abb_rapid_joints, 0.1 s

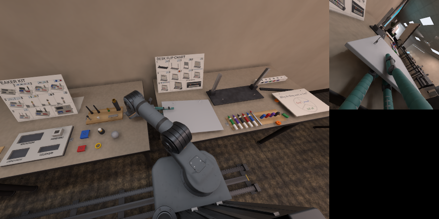R joints -28 -7 82 80 -93 116 -143, 520 9 47, 1 -99 -10, 0 -10 99, 16. Torso joints 687. Base. Camera 14 156 734, 60 -11 -79, -17 -98 0
MoveAbsJ [-28.4,-7.2,82.3,80.0,-93.1,115.9,-142.8], vmax, fine, tool0;
g_MoveTo 15.8;
Set_torso [687.5];
Set_base [0.0,0.0,0.0];

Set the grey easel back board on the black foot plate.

MoveAbsJ [-28.3,-7.2,82.5,79.6,-93.7,116.0,-143.1], vmax, fine, tool0;
g_MoveTo 0.4;
Set_base [0.0,-0.3,0.0];
